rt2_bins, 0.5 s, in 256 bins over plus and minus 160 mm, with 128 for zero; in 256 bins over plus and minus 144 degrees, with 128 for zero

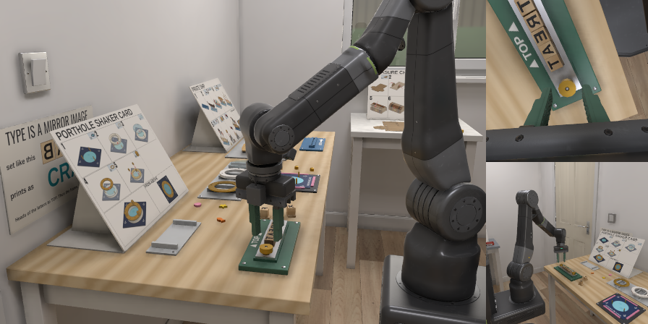R 402 125 71, -2 -8 -100, -96 26 0, 40. Base. Camera 179 961 452, 30 -92 -26, -95 -31 -1

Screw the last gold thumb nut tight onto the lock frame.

0 131 125 158 112 132 162 163 128 128 128
